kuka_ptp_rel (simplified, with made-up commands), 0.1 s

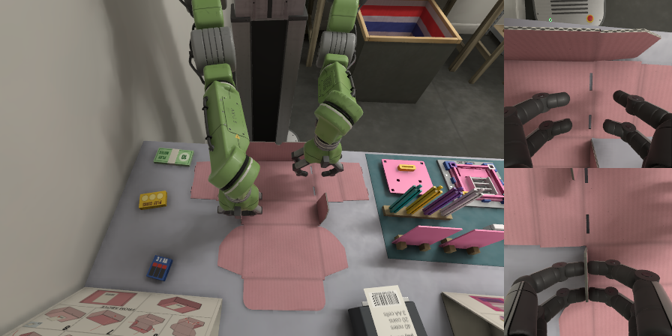R joints -8 33 20 35 141 120 61, 586 -115 42, -17 1 -99, 5 100 0, 0, tips 18 -8 130, 18 6 131, -18 6 130, -18 -8 130. L joints -13 3 25 77 126 142 45, 475 101 45, -8 1 -100, 5 100 0, 52, tips 18 39 141, 18 -29 131, -18 -27 131, -18 27 131. Torso joints 744. Base. Camera 864 -86 661, -55 1 -84, 3 100 -1

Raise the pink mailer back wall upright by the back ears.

R: GRIP(0.3)
R: SET_thumb({thumb_x 0.9, thumb_y 0.4, thumb_z 1.3})
L: GRIP(36.6)
L: SET_thumb({thumb_x 0.0, thumb_y -4.3, thumb_z -1.5})
L: SET_index({index_x 0.0, index_y -1.4, index_z 0.2})
L: SET_middle({middle_x 0.0, middle_y 2.4, middle_z -0.5})
